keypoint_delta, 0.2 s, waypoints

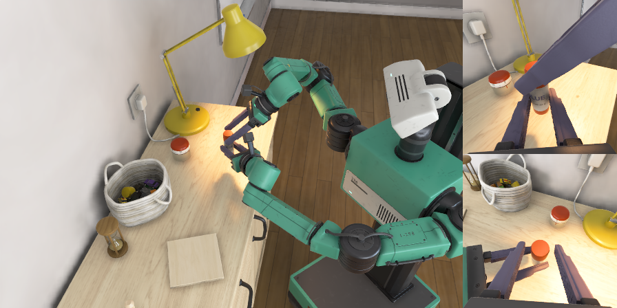R -39 775 868, -72 69 -2, -3 0 100, 50. L -42 827 869, -43 34 84, 89 0 45, 28. Camera 1717, -3 70 71, 100 4 0

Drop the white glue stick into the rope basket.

R499500500500500528502500472 L500500500492500496509500504
